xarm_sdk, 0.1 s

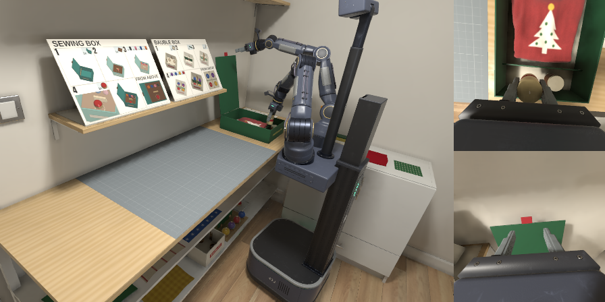R 730 -165 517, 93 13 -34, 13 -99 0, 59. L 417 -158 137, 22 3 -97, 14 -99 0, 41. Base. Camera -371 1301 684, 54 -71 -45, -76 -64 9
right.set_servo_cartesian([730.1, -165.3, 516.8, -179.6, -70.1, 7.4])
right.set_gripper_position(457)
left.set_servo_cartesian([416.9, -158.2, 136.7, -179.9, -13.0, 7.7])
left.set_gripper_position(318)
base.move(0.0, 0.0, 0.0)

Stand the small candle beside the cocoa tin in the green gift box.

right.set_servo_cartesian([730.2, -165.2, 516.8, -179.7, -70.1, 7.4])
left.set_servo_cartesian([416.8, -157.8, 120.1, -179.9, -13.0, 7.8])
left.set_gripper_position(241)
